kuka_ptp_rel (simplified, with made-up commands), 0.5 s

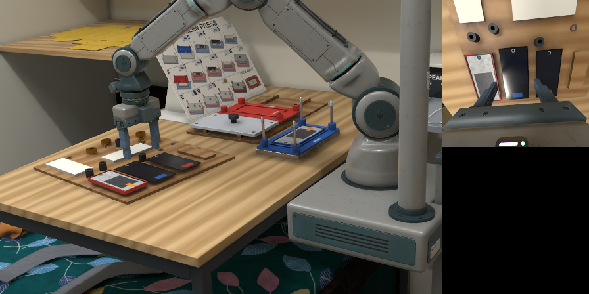R joints -27 38 -10 87 7 55 22, 597 192 917, 0 -1 -100, -14 -99 1, 79. Torso joints 480. Base. Camera -539 1342 1461, 58 -75 -33, -80 -59 -7

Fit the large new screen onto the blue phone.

PTP_REL {A1 0.26, A2 2.03, A3 0.39, A4 1.18, A5 0.34, A6 -3.22, A7 -0.27}
